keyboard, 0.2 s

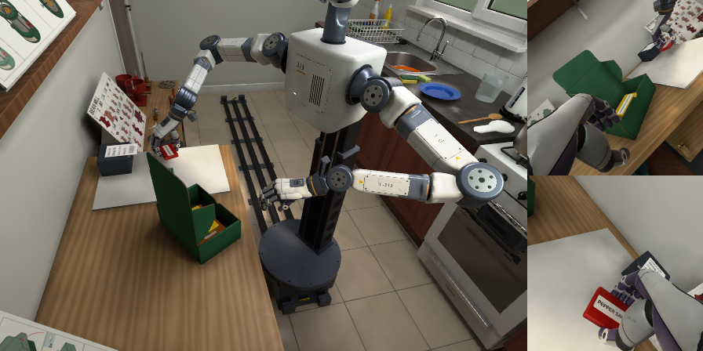R -345 725 1007, -1 100 0, -83 -1 -56, 50, tips 16 12 124, 21 77 126, 4 77 125, -12 77 122, -28 73 109. L 62 668 670, -41 91 2, 91 41 -6, 42, tips 15 -18 124, 21 -75 125, 4 -76 125, -13 -76 122, -28 -77 110. Base. Camera 1654, 3 64 77, 100 -5 0

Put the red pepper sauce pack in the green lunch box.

R> d20 r17 s28 j1 x15
